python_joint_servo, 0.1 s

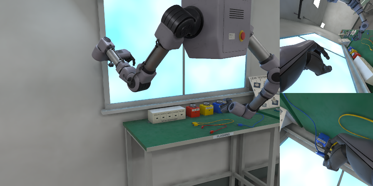R joints -41 26 77 -101 -50 -26, 221 -543 131, 64 -62 45, 34 -30 -89, 0, tips 15 39 109, 21 53 110, 5 45 63, -12 43 56, -28 40 51. L joints 38 -1 92 83 -102 -80, 555 20 413, 23 -68 -69, 45 70 -55, 11, tips 15 -28 125, 22 -65 126, 5 -43 74, -11 -40 66, -27 -37 60. Torso joints 555. Base. Camera -568 1005 555, 71 -67 -21, -69 -72 -4
right.servo_j([-0.707, 0.455, 1.349, -1.765, -0.876, -0.453])
right.gripper.move(0.000)
right.move_thumb(0.015, 0.039, 0.109)
right.move_index(0.021, 0.053, 0.110)
right.move_middle(0.005, 0.045, 0.063)
right.move_ring(-0.012, 0.043, 0.056)
right.move_little(-0.028, 0.040, 0.051)
left.servo_j([0.665, -0.016, 1.611, 1.441, -1.788, -1.394])
left.gripper.move(0.011)
left.move_thumb(0.015, -0.028, 0.125)
left.move_index(0.022, -0.065, 0.126)
left.move_middle(0.005, -0.043, 0.074)
left.move_ring(-0.011, -0.040, 0.066)
left.move_little(-0.027, -0.037, 0.060)
torso.move(0.555)
base.move(0.000, 0.000, 0.000)

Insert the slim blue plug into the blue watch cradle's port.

right.servo_j([-0.745, 0.489, 1.371, -1.757, -0.833, -0.593])
right.move_thumb(0.017, 0.052, 0.101)
right.move_index(0.020, 0.041, 0.103)
right.move_middle(0.005, 0.044, 0.063)
right.move_ring(-0.012, 0.042, 0.056)
left.move_thumb(0.015, -0.028, 0.124)
left.move_middle(0.005, -0.043, 0.075)
left.move_ring(-0.011, -0.040, 0.065)
